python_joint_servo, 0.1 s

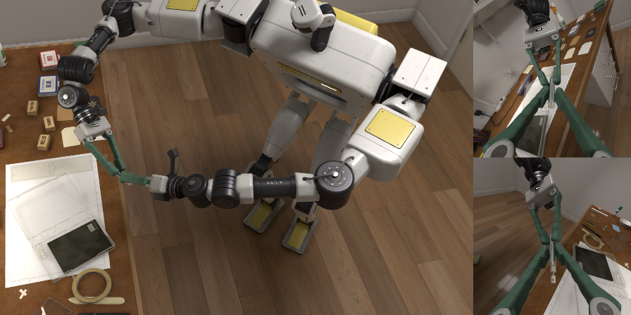R joints 110 69 -74 88 -45 40 -153, 670 -358 131, 30 83 -47, 92 -12 38, 11. L joints 118 -6 -93 59 -18 15 -155, 676 -315 128, 9 -93 -36, -66 22 -72, 11. Torso joints 255. Camera 1369 333 1386, -58 -26 -77, -50 86 9
right.servo_j([1.928, 1.213, -1.283, 1.539, -0.788, 0.700, -2.665])
right.gripper.move(0.011)
left.servo_j([2.067, -0.102, -1.619, 1.035, -0.315, 0.270, -2.703])
left.gripper.move(0.011)
torso.move(0.255)

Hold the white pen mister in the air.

right.gripper.move(0.032)
left.servo_j([2.067, -0.102, -1.619, 1.036, -0.314, 0.270, -2.705])
left.gripper.move(0.000)
